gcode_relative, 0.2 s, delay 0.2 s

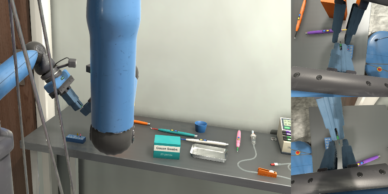R 432 8 118, 19 68 -70, 97 0 26, 16. L 430 43 126, 21 -56 -80, -97 0 -25, 3. Camera -554 -448 533, 92 23 -32, 26 -96 5

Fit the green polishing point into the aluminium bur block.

T1 G91 G1 X0.6 Y-7.4 Z-5.4 A-0.7 B-0.3 C-0.5 S16.0
T2 G91 G1 X-2.5 Y4.6 Z3.8 A1.3 B0.5 C0.0 S0.0
